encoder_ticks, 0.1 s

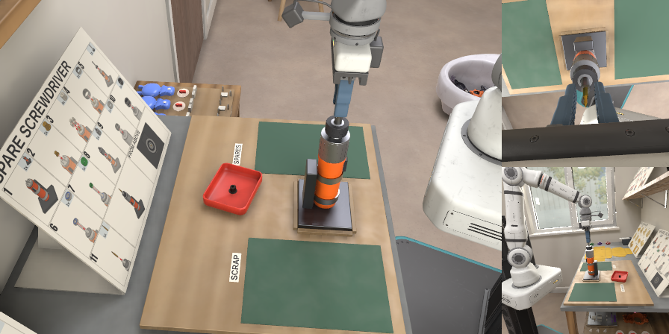R joints -45 3 117 0 61 24, 342 279 265, 0 0 -100, 36 -93 0, 22. Torso joints 450. Camera 201 911 734, 31 -65 -70, -90 -43 1
1540,2078,3377,2048,2738,2318,22,450

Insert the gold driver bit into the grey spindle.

1540,2073,3368,2048,2753,2318,22,450
